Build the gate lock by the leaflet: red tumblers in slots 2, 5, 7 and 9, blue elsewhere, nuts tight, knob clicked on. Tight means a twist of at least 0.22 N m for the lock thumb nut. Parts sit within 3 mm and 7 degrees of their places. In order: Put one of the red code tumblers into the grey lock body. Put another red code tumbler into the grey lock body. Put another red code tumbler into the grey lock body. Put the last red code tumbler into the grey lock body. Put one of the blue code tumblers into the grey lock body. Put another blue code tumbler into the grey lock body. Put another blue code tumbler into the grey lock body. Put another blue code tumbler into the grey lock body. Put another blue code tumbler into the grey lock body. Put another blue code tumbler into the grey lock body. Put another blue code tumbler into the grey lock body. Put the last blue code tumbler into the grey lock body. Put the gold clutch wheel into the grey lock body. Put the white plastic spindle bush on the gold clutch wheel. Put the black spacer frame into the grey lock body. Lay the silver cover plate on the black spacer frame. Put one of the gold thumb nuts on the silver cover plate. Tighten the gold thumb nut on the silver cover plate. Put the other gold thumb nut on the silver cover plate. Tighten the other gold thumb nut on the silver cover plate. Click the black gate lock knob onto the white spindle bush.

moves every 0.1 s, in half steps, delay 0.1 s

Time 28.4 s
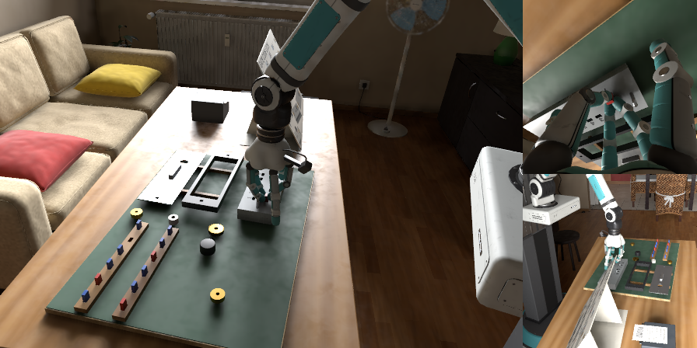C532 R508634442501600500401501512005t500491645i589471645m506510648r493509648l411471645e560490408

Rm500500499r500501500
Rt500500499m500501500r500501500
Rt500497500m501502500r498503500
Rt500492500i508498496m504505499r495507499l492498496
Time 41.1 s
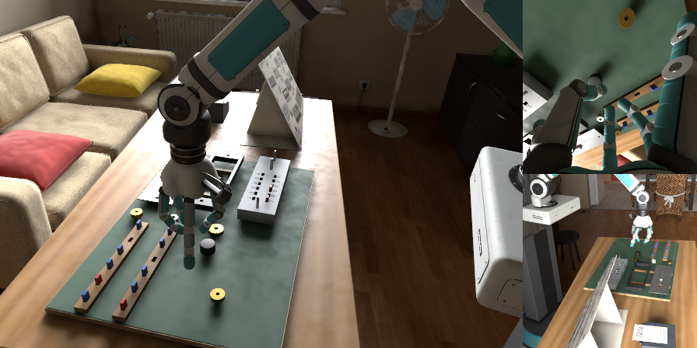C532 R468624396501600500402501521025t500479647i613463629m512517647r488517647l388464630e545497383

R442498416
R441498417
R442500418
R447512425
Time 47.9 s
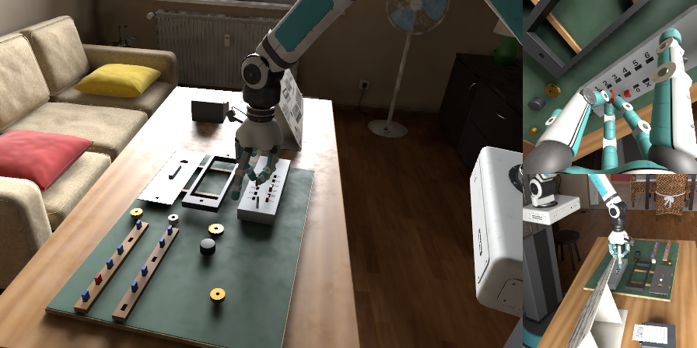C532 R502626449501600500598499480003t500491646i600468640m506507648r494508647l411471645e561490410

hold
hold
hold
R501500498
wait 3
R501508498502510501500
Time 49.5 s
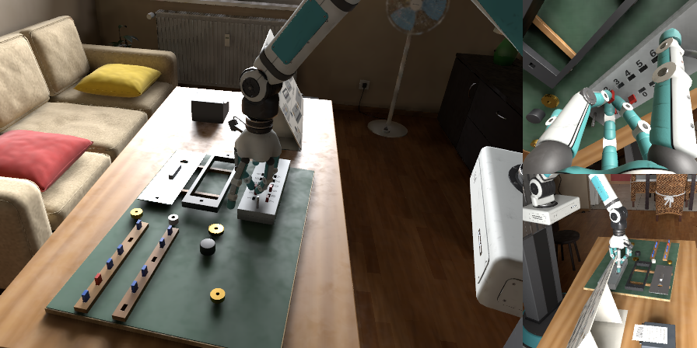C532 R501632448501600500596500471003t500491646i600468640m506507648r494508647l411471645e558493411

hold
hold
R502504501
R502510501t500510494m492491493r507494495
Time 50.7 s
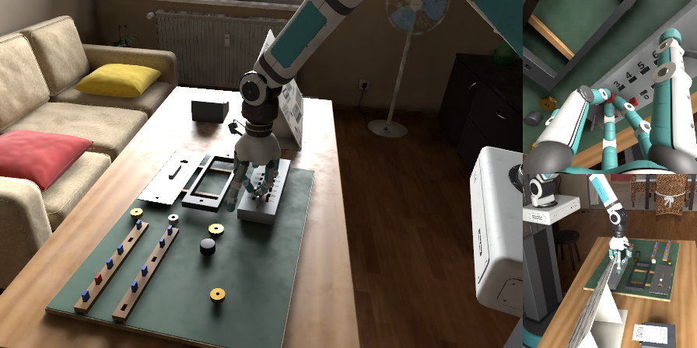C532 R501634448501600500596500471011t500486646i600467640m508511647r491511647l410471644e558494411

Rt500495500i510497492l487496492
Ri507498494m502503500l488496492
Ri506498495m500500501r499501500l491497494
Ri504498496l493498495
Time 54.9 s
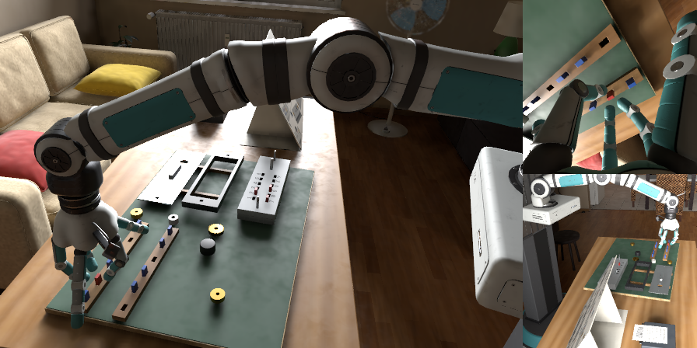C532 R431637380501600500402501521022t500481646i613463629m511515647r489516647l387463629e527538377

Rt500505500m497496500r503495500
Rt500505500m497496500r503495500
Rt500505500m497496500r503495500
Rt500505500m497496500r504495500
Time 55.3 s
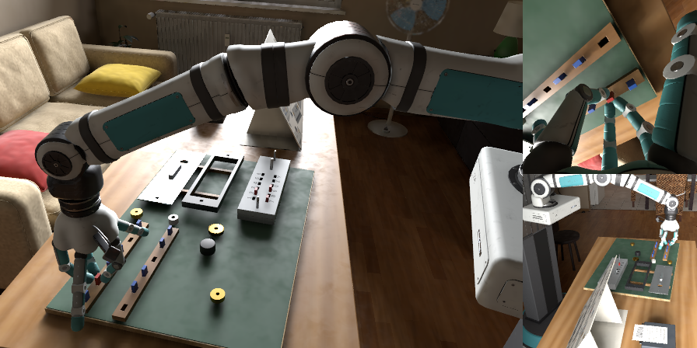C532 R431638380500600500402500521009t500487647i613463629m507510647r492510647l387463629e527538377

Rt500505500m497496500r504495499
Rm496495500r505494501
Rt500503498m498497498r503496497
Rt500508495i497501503m495494495r506493494l502501502
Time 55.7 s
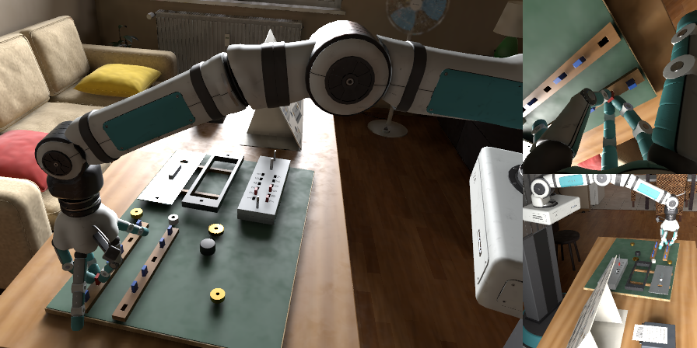C532 R431638380500600500402500521005t500489648i613463629m507508648r493508650l387463629e527538377

Rt500513492i494502505m493491492r509490490l505502505
Rt500513491i494502505m492491492r509489490l507503506
R504494501t500513492i494502505m492491493l507502506
R504476501i494502505r509488491l506502505
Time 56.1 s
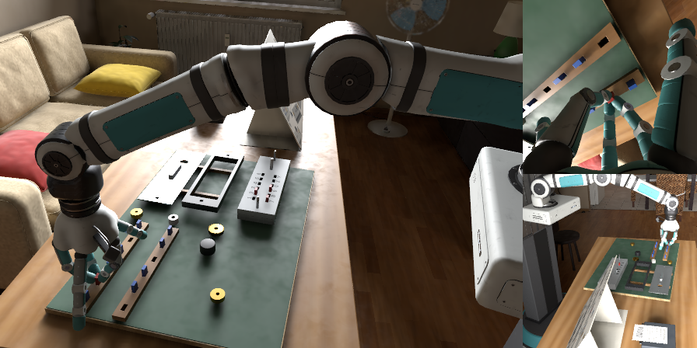C532 R431638380500600500402500521003t500491646i606465635m506508647r494508647l394466635e527538377

R503456502i494502505l506502505
R503436502i494502504
R509432507500504500500i495502503
R526440528500528500500
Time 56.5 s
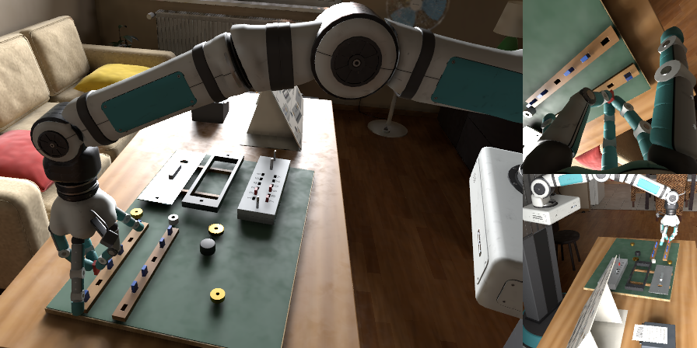C532 R432626380500600500402500522003t500491646i599468640m506508647r494508647l399467639e528529377

R546460552500554500500i495502503
R561478568500572500500i494502503
R567492576498580499500
R572496580498584499500i496502502
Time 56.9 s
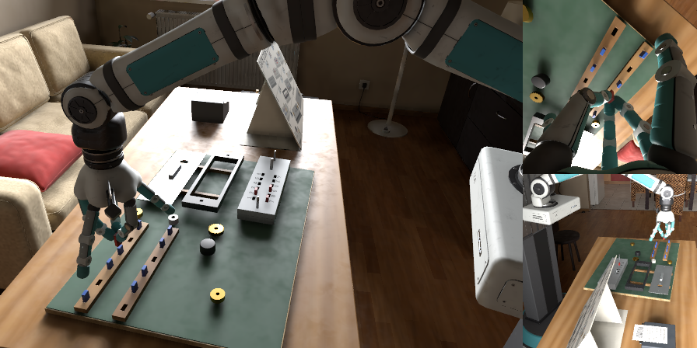C532 R443621393500600500424500565003t500491646i593470643m506508647r494508647l400468640e535514384

R571498581500584500500i496501502
R572498580501584498500
R572498580501584498500
R569496580501584498500
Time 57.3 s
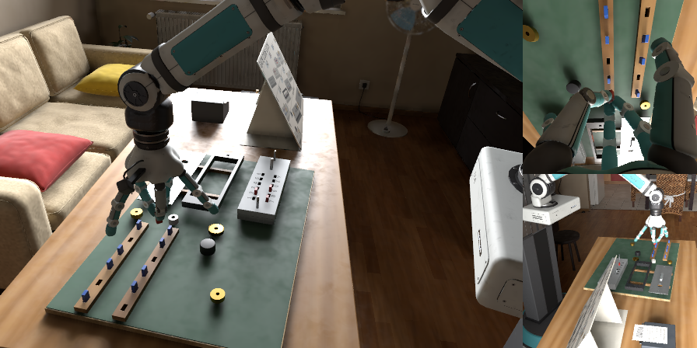C532 R458621410500600500477500597003t500491646i590471645m506508647r494508647l400468640e542503391

R569496580500584500500
R572498580500584500500
R572498580500584500500
R571498581501584498500m492492494r510488491
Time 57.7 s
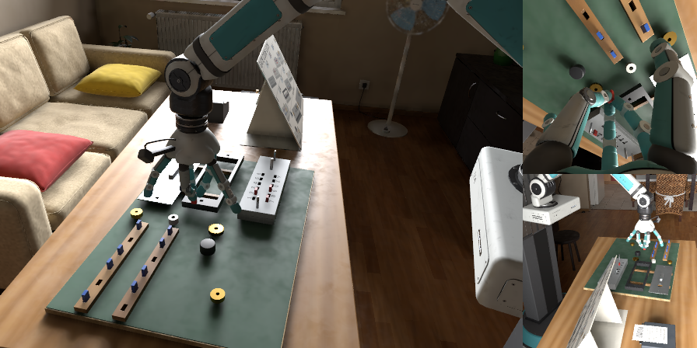C532 R473621427500600499539501592003t500491646i589471645m506508647r494508647l400468640e549497399

R569498580501584498500
R570498579501584498500
R572498580500584500500
R571498581500584500500
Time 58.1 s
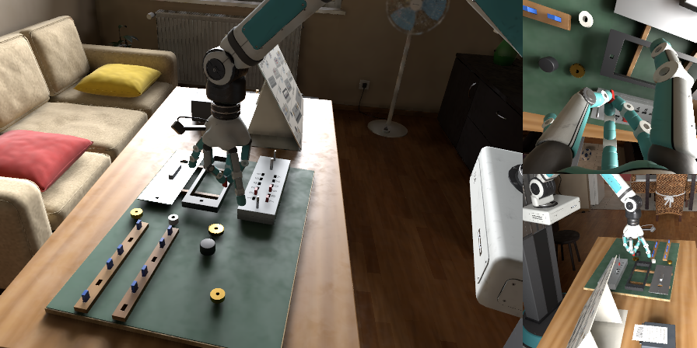C532 R488621445500600500586500552003t500491646i589471645m506508647r494508647l400468640e556493407

R570498579501584498500
R569500577501584498500
R564502574501580498500
R547518553500556500500
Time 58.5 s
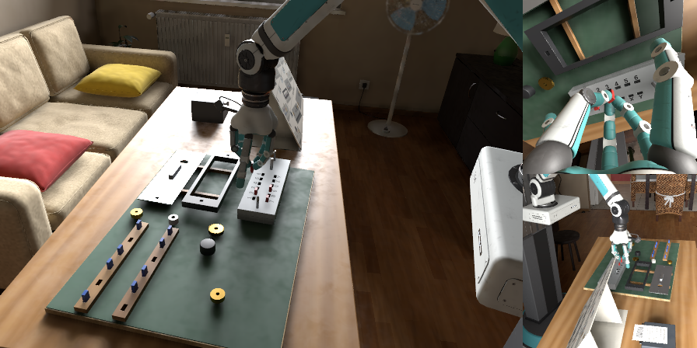C532 R502622461500600499600500492003t500491646i589471645m506508647r494508647l400468640e563492414

R527528527500528500500
R511522509
R503506502503502500500
Rm492492494r511488490
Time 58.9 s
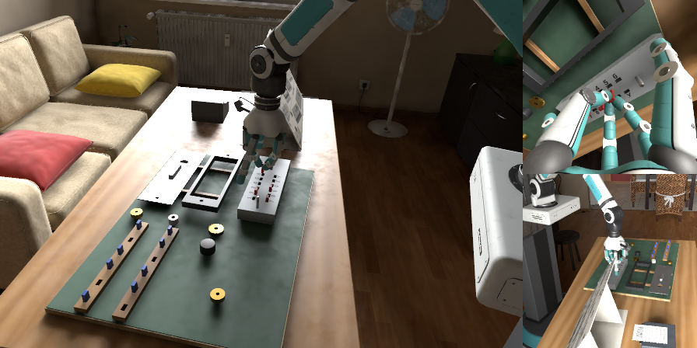C532 R505626465500600500598500479003t500491646i589471645m506508647r494508647l400468640e563494417

hold
hold
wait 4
R501500498
R500500497
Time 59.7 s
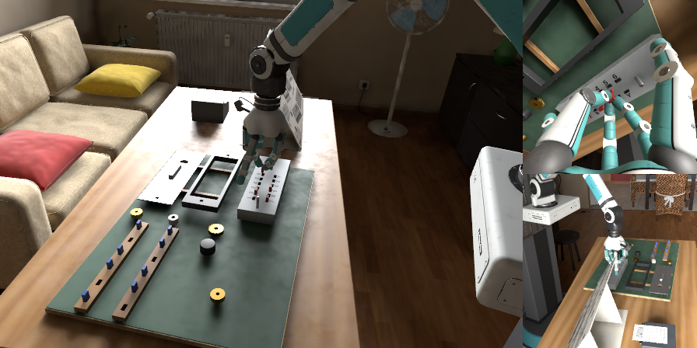C532 R505626465500600500598500480003t500491646i589471645m506508647r494508647l400468640e563494417

hold
hold
R503498500m492493495
R503500500500502500500
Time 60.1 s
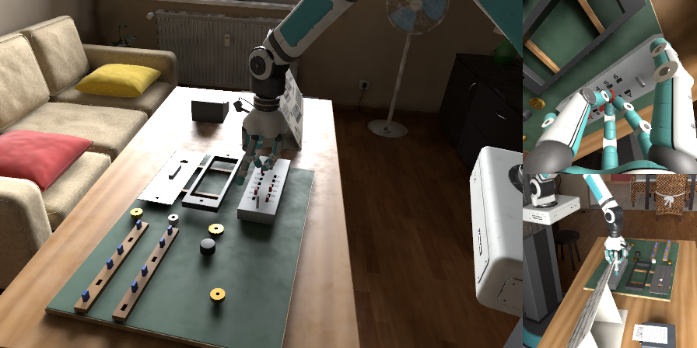C532 R505626465500600500598500480003t500491646i589471645m506508647r494508647l400468640e563494417

R501508498500510500500
R500516497500518500500
R500518497500516500500
R501516498
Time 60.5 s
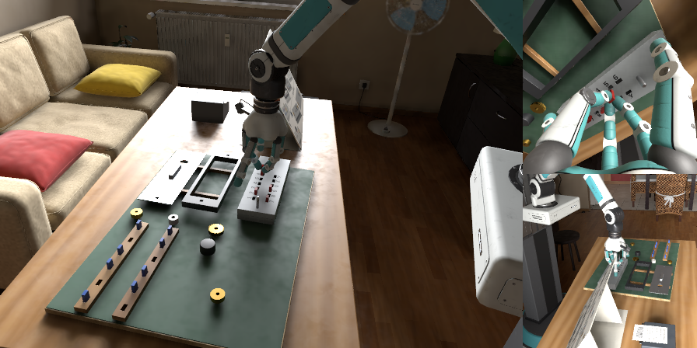C532 R505629464500600500596500471003t500492646i589471645m506508647r494508647l400468640e561495418

R501514498
R502512501
R502506501
hold
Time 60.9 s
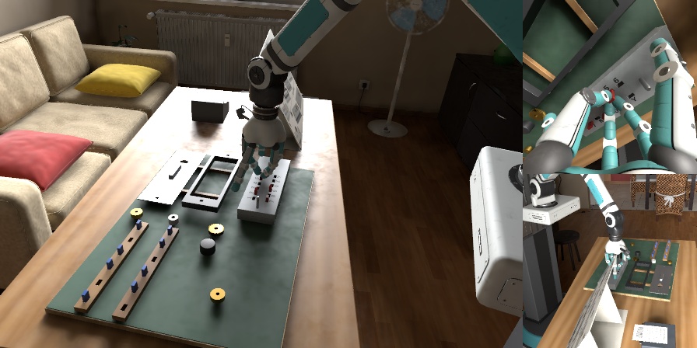C532 R505632464501600500595499470003t500492646i589471645m506508647r494508647l400468640e560497419

hold
R501504498
R501510498t500509495m494495496r509490493
R501510498t500503499m498498499r503497498
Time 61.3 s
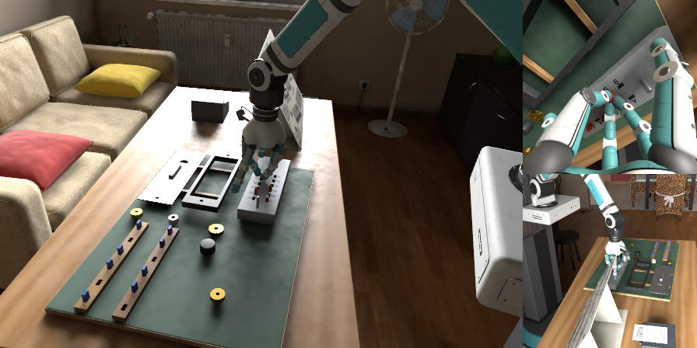C532 R505633464500600500595500470003t500491646i589471645m506508647r494508647l400468640e560498419

Rt500499500m500501500r500501500
R503500500
Rt500500499m500501499r500501499
Rt500499499m500501499r499501499
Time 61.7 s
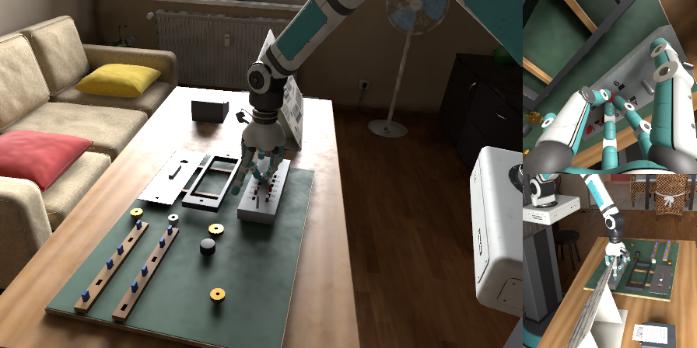C532 R505634464500600500595500470006t500489646i589471645m507509648r493509648l400468640e560498419

Rt500497500m502502500r498503500
Rt500493500i508498496m504505500r496505500l496499497
Rt500493500i513496492m504506500r496506500l494498495
Ri513496492l491497493
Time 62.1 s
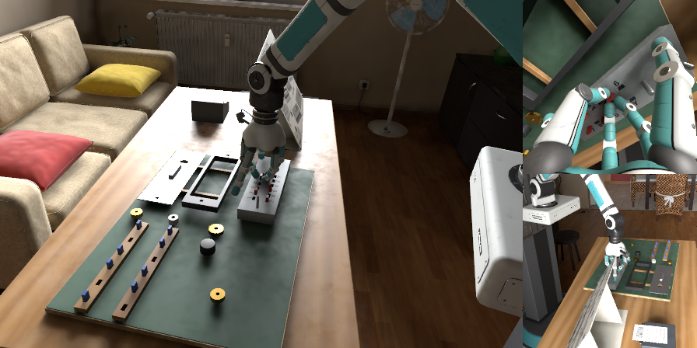C532 R505634464500600500595500470017t500484646i596469642m510513647r490513647l397467638e560498419

Ri513496491m501502500r499502500
Rt500499501i510497492l493498494
Ri509497493
R500494500t500499501m500501500r500501500l497499497
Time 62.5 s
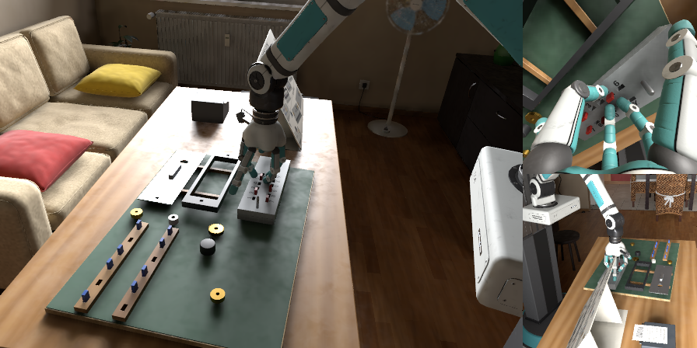C532 R505634464500600500595500470021t500481647i609464632m511515647r489515647l389464631e560498419

R500476500t500499500i503499497
R498458496500496500500
R488452480500474500500t500498500i501500499m501501500r499501500
R473458463500446500500i502499498m501501500
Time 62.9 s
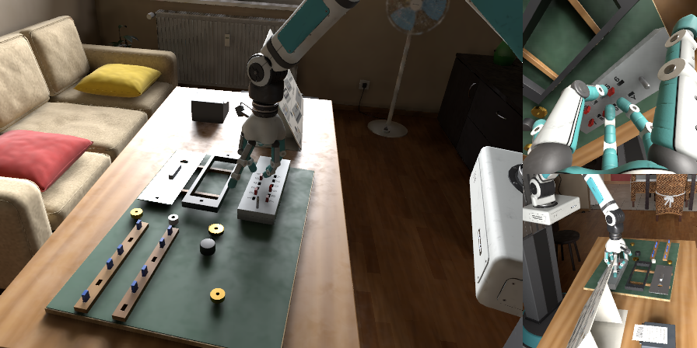C532 R503626462500600500598500483024t500479647i610464632m512516647r488516647l387464629e561494416

R460474448500420500500t500499500i502499498
R450490440500404500500i503499497
R447498435498396499500
R447500435497396500500
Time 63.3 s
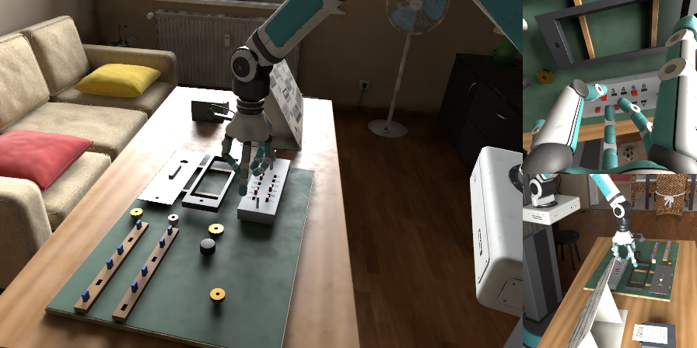C532 R493624451501600500590499543025t500479647i610464631m512517647r488517647l387464629e558493410

R447498435499396502500i503499497
R447498435499396502500
R447498435499396502500
R447498435499398502500
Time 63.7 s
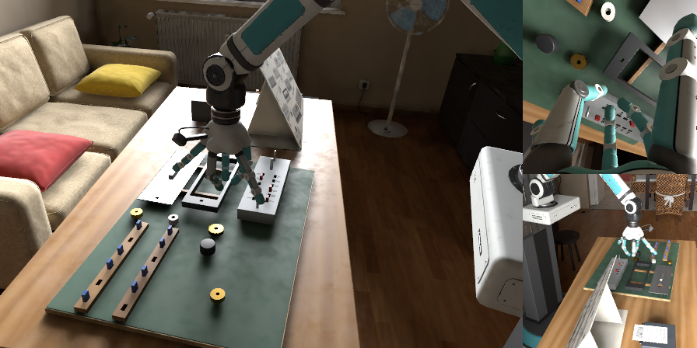C532 R481624437500600500534500594025t500479647i611464631m512517647r488517647l387464629e552496404

R447498435500398500500
R447498435500396500500
R447498435499396502500
R448498436499396502500
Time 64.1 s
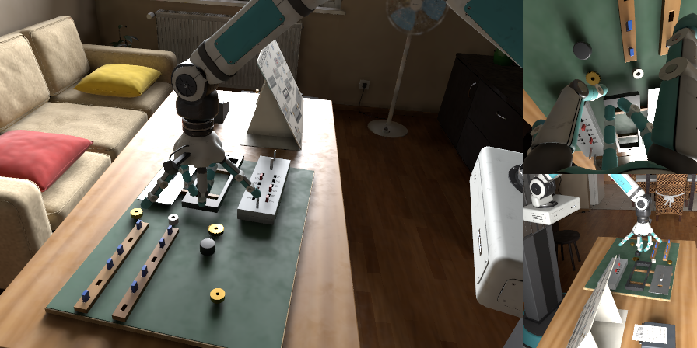C532 R469624422500600500459500591025t500479647i611464631m512517647r488517647l387464629e546499397

R448498436499396502500
R448500436500398500500
R453512443500408500500
R463526453500424500500
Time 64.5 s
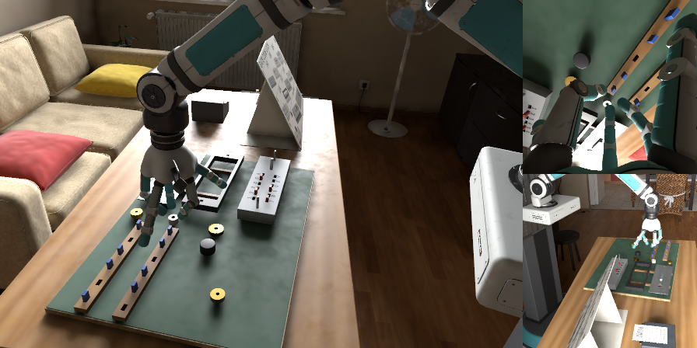C532 R458625409500600501408500540025t500479647i611464631m512517647r488517647l387464629e540505391

R480538474497456500500
R495542491499484502500
R502528501
hold
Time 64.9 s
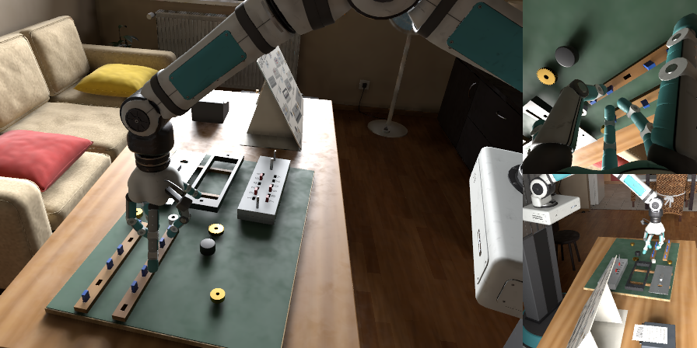C532 R455633405500600500402500520025t500479647i611464631m512517647r488517647l387464629e537511389

hold
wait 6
R503498502
hold
hold
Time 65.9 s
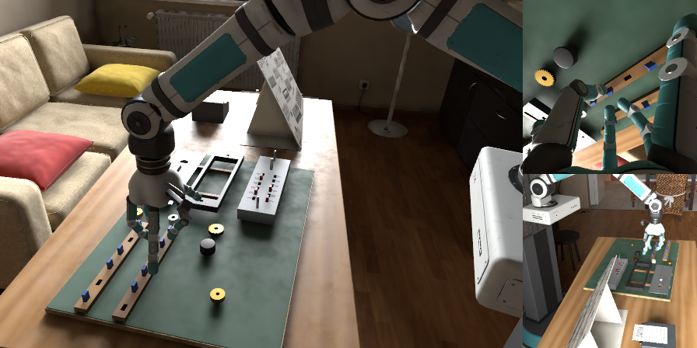C532 R455633405500600500402500521025t500479647i611464631m512517647r488517647l387464629e537511390

hold
R502512501
R502524501t500502500m499498500r501498500
R504524501t500505500m497495500r503495500
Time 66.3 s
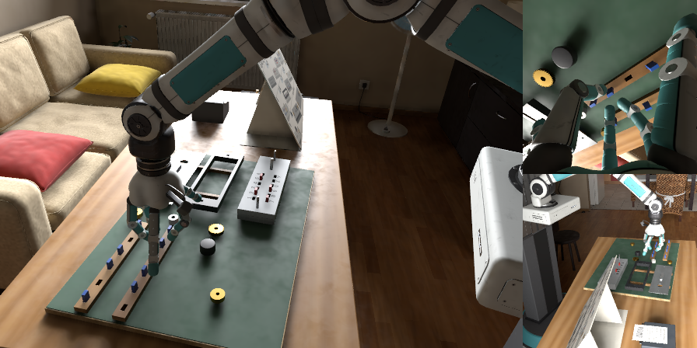C532 R455636405500600500402500521025t500479647i611464631m512516647r488516647l387464629e536513390

R502510501t500505500
Rt500506500m496495500r504495500
Rt500506500m496495500r504495500
R504498501t500506499m496495499r504495499
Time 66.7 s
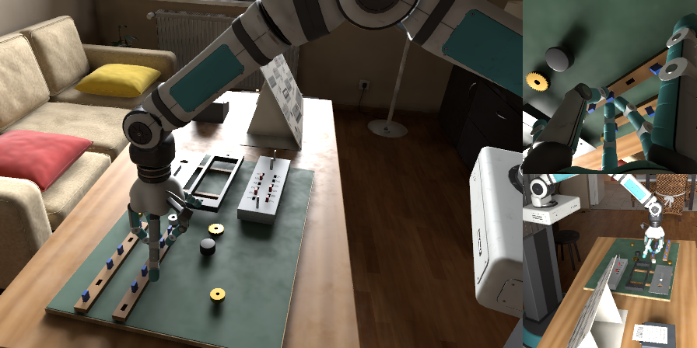C532 R455638406500600500402500521011t500486647i611464631m508511647r492511647l387464629e535514390

Rt500506499m496495499r504495499
Rt500505500m495494501r505494501
Rt500502499i501500499m497497498r503497498
Rt500507495i499500501m495493494r506493494l504501503
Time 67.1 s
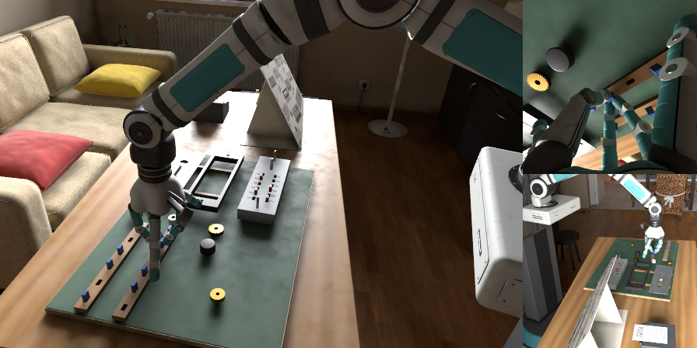C532 R455637406500600500402500521005t500490648i611464631m507508650r493508650l387464629e535514390

Rt500512492i496501503m492490490r508490490l506502505
Rt500513492i494502505r508490491l506502505
Ri494502505m492490492r509489491l506502505
R502494501i494502505m492490493r509489492l506502505
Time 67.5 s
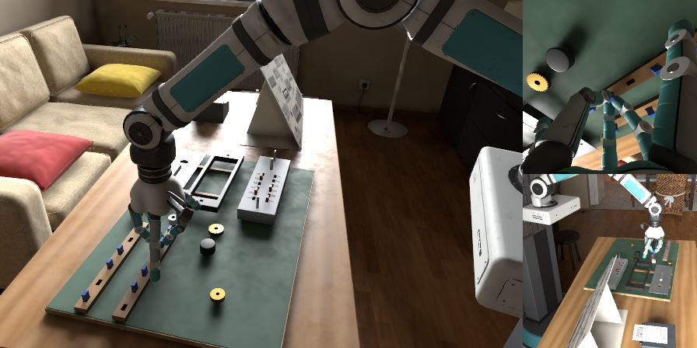C532 R455638406500600500402500521003t500491646i605466636m506507647r494508647l395466635e535514390

R502476501i494502505l506502504
R502454501l506502504
R506434502l507502504
R512430507500506500500l507502504
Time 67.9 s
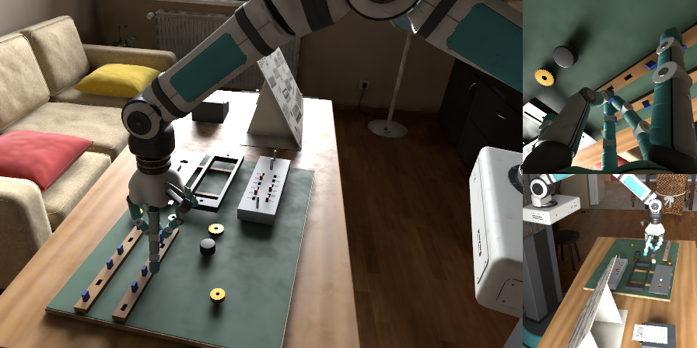C532 R455630406500600500402500521003t500491646i600467640m506507647r494508647l401468640e538509389

R522444517500536500500l507502504
R533466529498568499500m492491493l506502503
R544484538498590499500r510489491l505502503
R551492543500602500500
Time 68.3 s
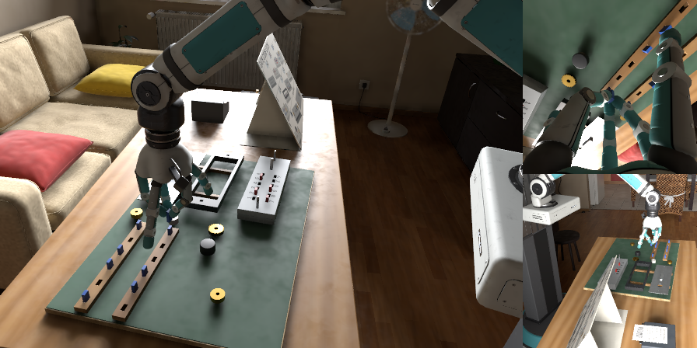C532 R461621411500600500420500560003t500491646i600467640m506508647r494508647l409470644e543501392

R555496543500606500500
R556498545500606500500
R556498545501604498500
R556498545501604498500
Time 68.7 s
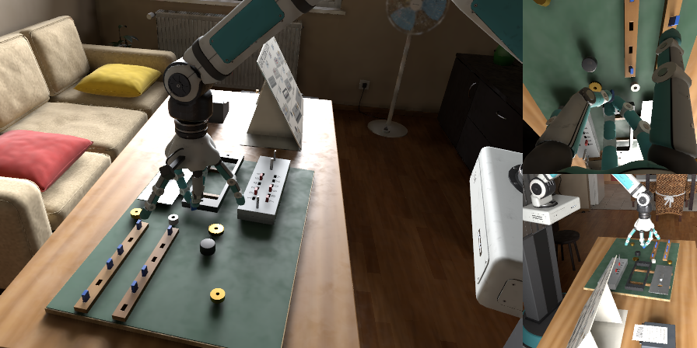C532 R473621420500600500486500599003t500491646i600467640m506508647r494508647l410471645e549495396

R555498543500606500500
R556498545500606500500
R556498545500606500500
R554498545501606498500
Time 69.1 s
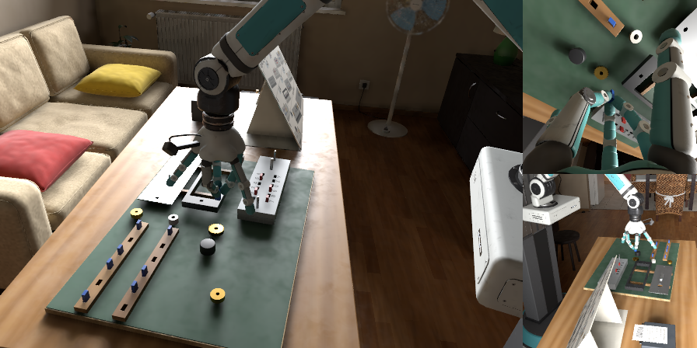C532 R484621430500600500560500580003t500491646i600467640m506508647r494508647l410471645e555491400

R555498543501604498500
R556498545500604500500t500512493m492492494
R555500543500604500500
R549506538501598498500
